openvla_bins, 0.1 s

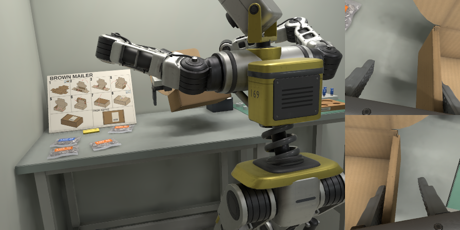R 234 -110 1422, -1 89 46, 79 -28 55, 49. L -30 -63 1340, -1 80 60, 96 -15 22, 86. Base. Camera 386, -7 -97 -23

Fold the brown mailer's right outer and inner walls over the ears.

130 133 130 134 128 131 99 128 132 130 134 127 132 199 128 128 128
